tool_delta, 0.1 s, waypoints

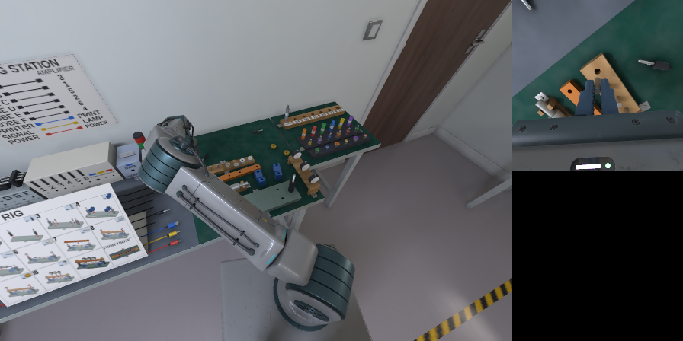R -279 691 576, 0 100 1, 15 -1 99, 9. Base. Head -9 52. Camera 771, 0 78 62, 100 0 0

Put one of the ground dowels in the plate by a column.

R445494476500500501492 B500500500 E501500
